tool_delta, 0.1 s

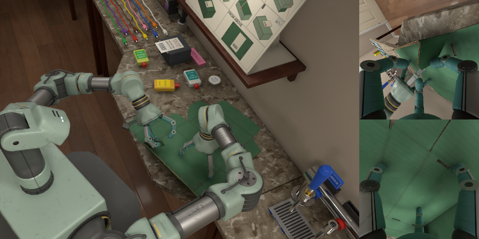R 157 1061 688, 0 100 0, -70 0 -72, 142, tips 0 -82 147, 72 42 146, -71 41 146. L 8 1009 715, 51 67 -54, -45 74 50, 48, tips 0 33 133, 27 -16 132, -28 -16 132. Base. Camera 1075, 5 77 63, 100 -7 0

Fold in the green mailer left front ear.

R501501519499500499492t500509503i485487506m508491504 L511492511500500500501t500499499i500500500m500499500 B500500500
